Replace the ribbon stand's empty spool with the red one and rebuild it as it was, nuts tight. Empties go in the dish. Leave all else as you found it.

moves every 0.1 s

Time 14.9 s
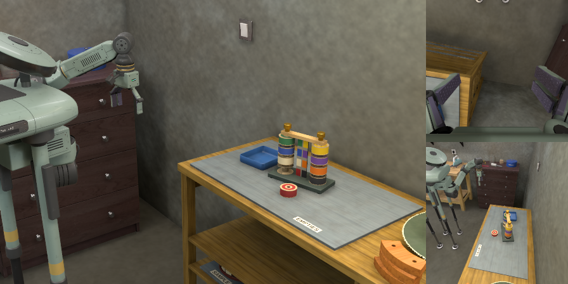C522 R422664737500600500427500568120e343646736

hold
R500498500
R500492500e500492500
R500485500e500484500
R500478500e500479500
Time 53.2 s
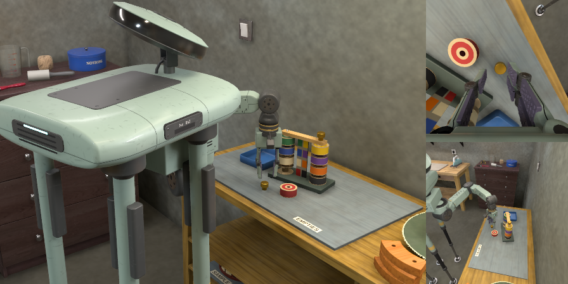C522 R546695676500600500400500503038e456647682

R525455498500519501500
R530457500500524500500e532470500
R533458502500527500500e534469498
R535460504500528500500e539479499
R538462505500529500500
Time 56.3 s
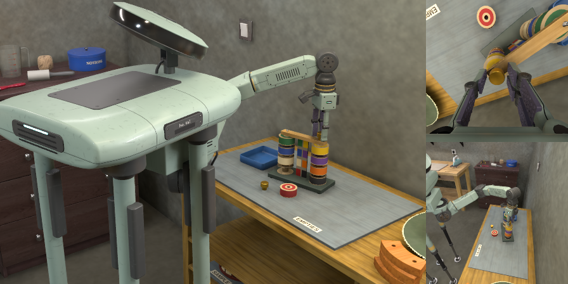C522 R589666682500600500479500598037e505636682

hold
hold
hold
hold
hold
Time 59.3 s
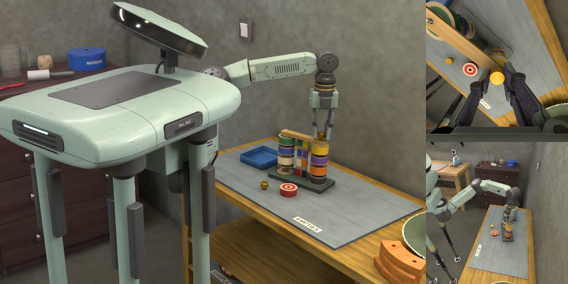C522 R589666682500600500600500499024e501623677

R500500500500445500500
R500500500500446500500e500497499
R500500500500445500500e501502501
R500500500500445500500
R500500500500450500510
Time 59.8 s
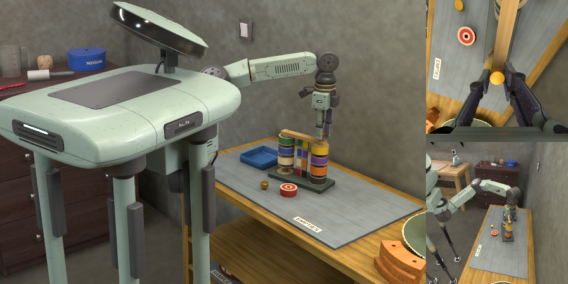C522 R589666682500600500542500591025e501623677

R500500500500469500509
R500499501500490500500
R500500501500498500500
R500500500500504500500
R500500499500523500500
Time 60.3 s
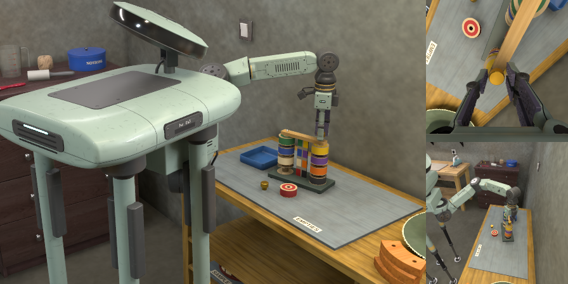C522 R589665682500600500532500595034e501620676

R500500500500544500500e502514507
R500500500500553500500
R500501500500555500500
R500500500500555500500
R500500500500554500500
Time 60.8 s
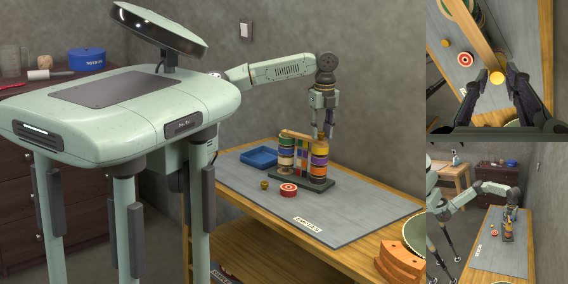C522 R589665682500600500594500534034e502628679

R500500500500553500500
R500500500500555500500
R500500500500554500500
R500500499500554500500
R501500500500555500500e501502500
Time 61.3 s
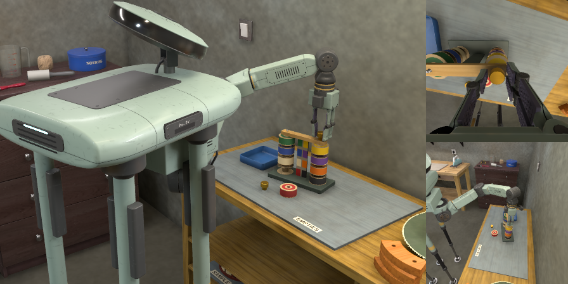C522 R589665682500600500570500429034e504633681

R501500500500554500500
R500500500500554500500
R500501500500554500500e498497499
R500501500500555500500
R499499500500555500500
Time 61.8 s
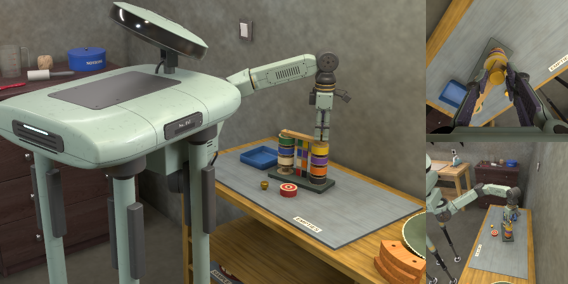C522 R589666682500600500474500403034e504633681

R500500500500555500500e499499500
R500501501500555500500e497495499
R500499500500554500500
R500500500500555500500e500500500
R500501500500555500500e498496499
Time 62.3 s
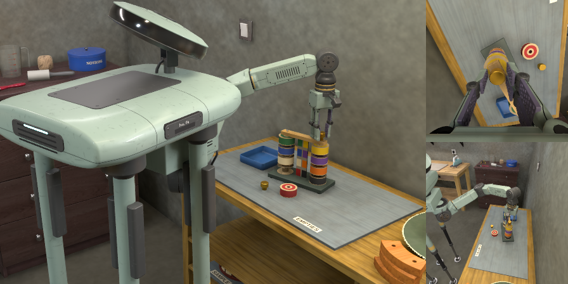C522 R589666682500600500404500473034e504633681

R500500500500555500500
R500499500500554500500e501504501
R500500500500555500500e499497499
R500500500500555500500
R500500500500554500500
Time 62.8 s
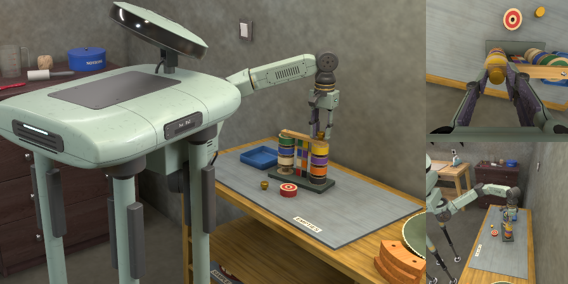C522 R589665682500600500428500570034e504633681

R500500500500554500500
R500500500500551500500
R500500500500530500500
R500500500500510500500
hold
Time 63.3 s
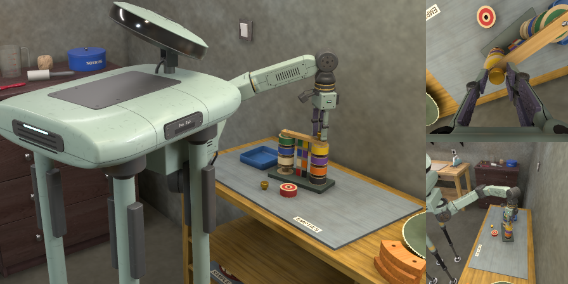C522 R589666682500600500480500598034e505637682

hold
R500500500500499500486
hold
hold
hold
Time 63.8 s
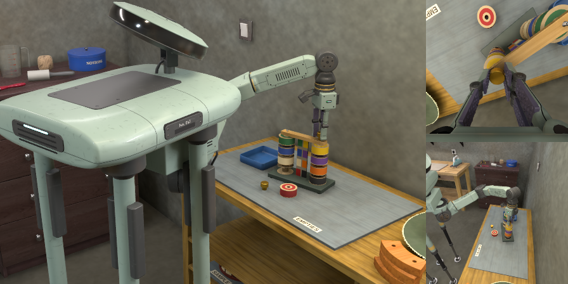C522 R589666682500600500479500598025e505637682

hold
R500500500500500500494
R500500500500496500500
R500500500500477500500
R500500500500457501500
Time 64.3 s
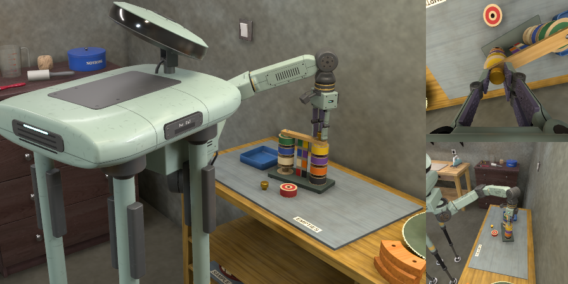C522 R589666682500600500456500590025e505636682

R500500500500448501500
R500500500500446500500
R500500500500446500500
R500500500500446500500
R500500500500446500500
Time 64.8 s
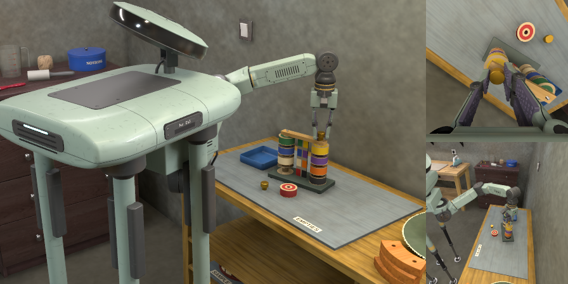C522 R589665682500600500400500508025e503631680

R500500500500446500500e496485495
R500500500500445500500
R500500500500446500500
R500500500500446500500
R500500500500446500500e500499499
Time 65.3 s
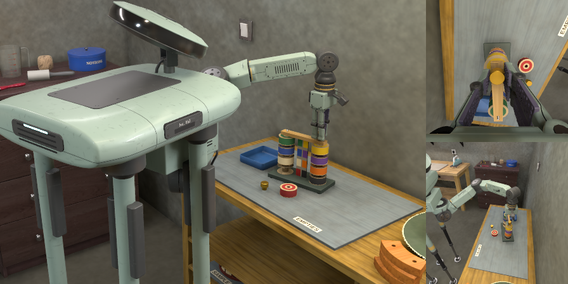C522 R589665682500600500442500418025e501623677

R500500500500445500500
R500500500500445500500e501500500
R500500500500445500500e501501501
R500500500500445500500
R500500500500445500500e500500500
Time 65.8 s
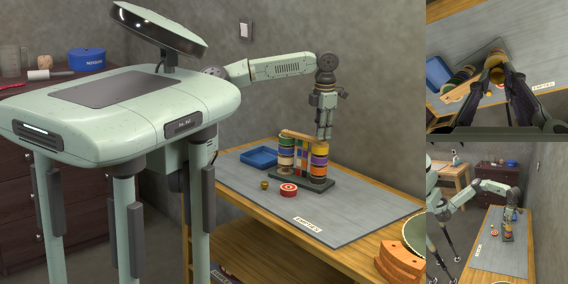C522 R589665682500600500541500409025e501623677

R500500500500446500500
R500500500500445500500e500501500
R500500500500446500500e501503501
R501500500500445500500e500500500
R500500500500445500500e500501501
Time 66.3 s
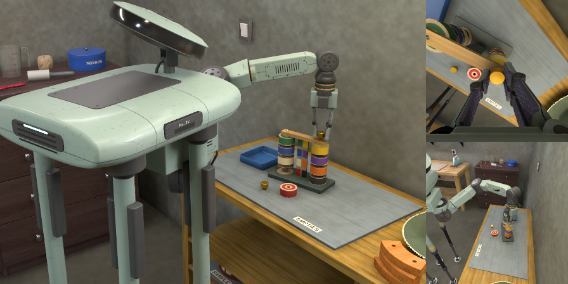C522 R589665682500600500599500489025e501623677

R500500500500445500500
R500500500500446500500e500503501
R500500500500445500500
R500500500500446500500
R500500500500445500500e498489495
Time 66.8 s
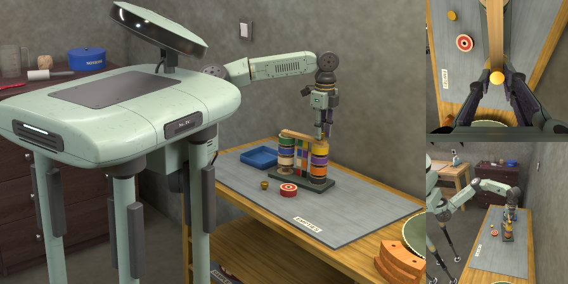C522 R589665682500600500560500580025e501621676

R500500500500450500510
R500500500500469500509
R500500500500488500500
hold
R500500500500504500500
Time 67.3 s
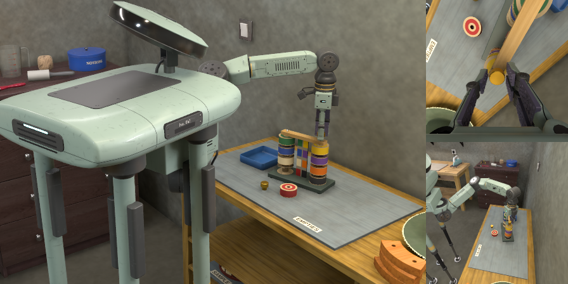C522 R589665682500600500525500597034e501618675

R500500500500524500500
R500500500500544500500
R500500500500553500500
R500500500500554500500
R500500500500555500500
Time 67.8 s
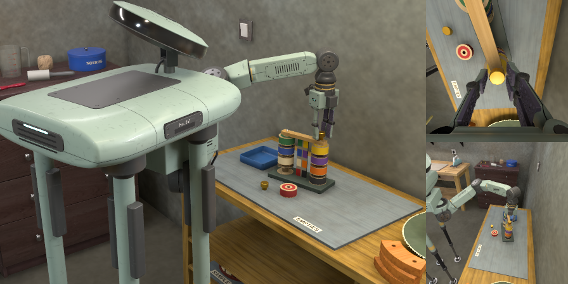C522 R589665682500600500590500544034e501624677

R500500501500554500500
R500500500500555500500
R500500500500554500500
R500500500500554500500
R500501500500555500500e504514504
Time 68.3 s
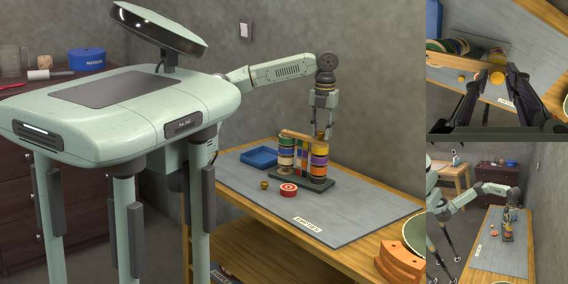C522 R589665682500600500584500445034e503630680

R501500500500554499500
R500500500500555500500e501504501
R500500500500555500500e499496499
R500500500500555500500
R500500500500554500500
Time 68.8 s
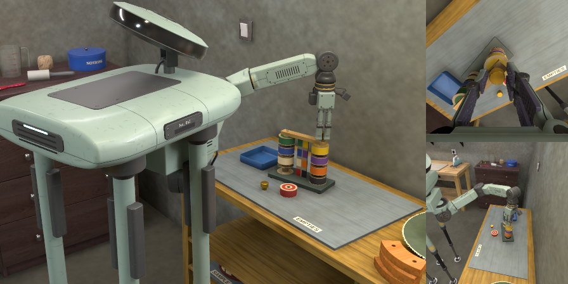C522 R589665682500600500505500400034e504633681

R500500500500554500500e499497499
R500500500500555500500
R500500500500554500500e500503501
R500501500500554500500e499497499
R500500500500554500500
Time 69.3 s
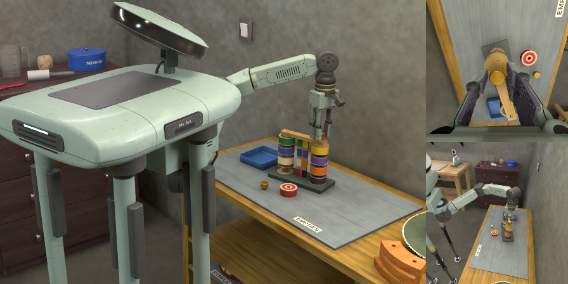C522 R589666682500600500411500454034e504633681

R500499500500554500500
R500500500500553500500e499498500
R500501500500554500500
R500500500500555500500e500503501
R500500500500554500500e500500500
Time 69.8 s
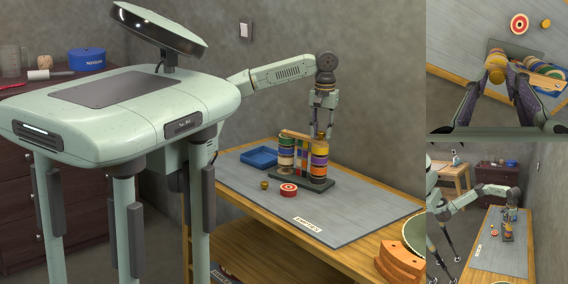C522 R590665682500600500415500553034e504634681

R500500500500554500500e498496499
R500500500500555500500
R500500500500551500500
R500500500500532500500
R500500500500510500500
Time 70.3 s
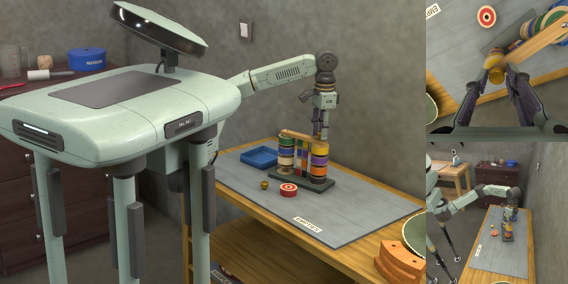C522 R589665682500600500479500598034e504635681

hold
hold
R500500500500500500486
hold
hold
hold
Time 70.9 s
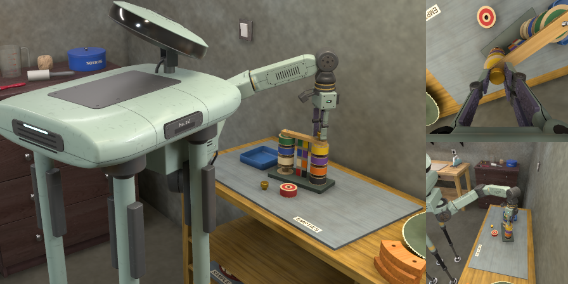C522 R589665682500600500479500598025e504635681

hold
hold
R500500500500496500494
R500500500500477500500
R500500500500456500500
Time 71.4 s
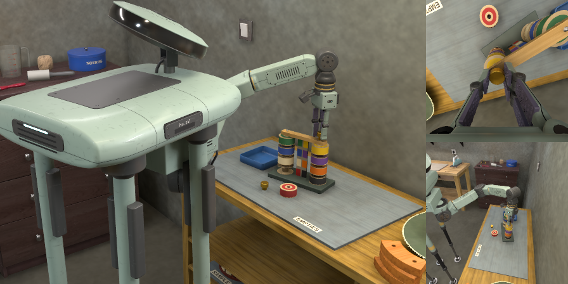C522 R589665682500600500465500594025e504634681

R500500500500447500500
R500500500500446500500
R500500500500446500500
R500500500500446500500
R500500500500445500500e496485494
